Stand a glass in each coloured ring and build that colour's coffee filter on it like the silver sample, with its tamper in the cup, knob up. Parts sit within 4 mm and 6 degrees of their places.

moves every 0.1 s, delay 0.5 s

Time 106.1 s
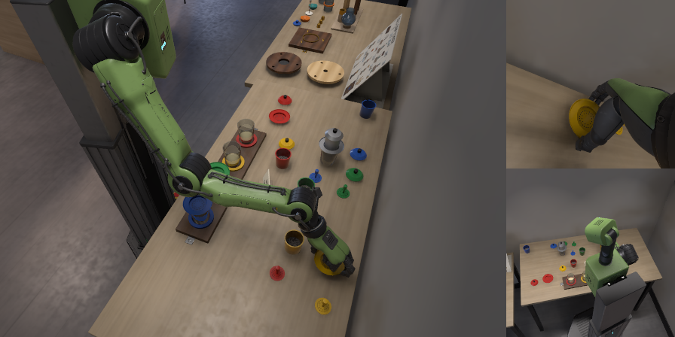C550 R552711350502600499579498439080t515499624i524594625m506594625r490540563e460661383

R467496531500495500500
R473497526500496501500
R482498519500497501500
R492500511
R498501504500499500500
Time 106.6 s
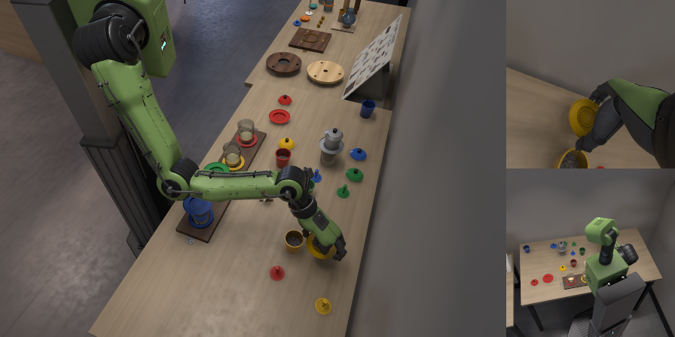C550 R544700357502600498579497438080t515499624i524594625m506594625r490540563e451665383

hold
hold
B499500501
B495500507
B487500520
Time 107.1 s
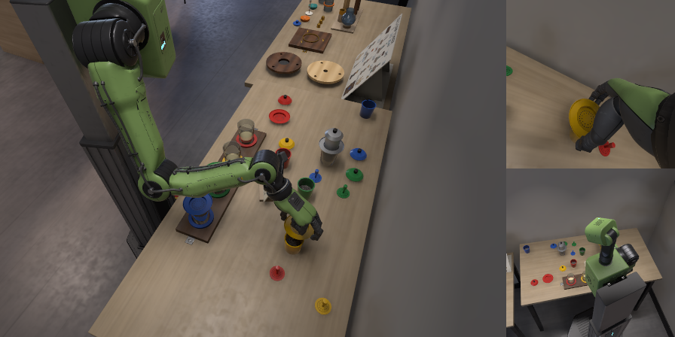C550 R531698368502600499583498444080t515499624i524594625m506594625r490540563e439670386

R499499501 B478499538
R498498502500500500500 B469498556
R499498502 B461497568
B456496576
B452495581
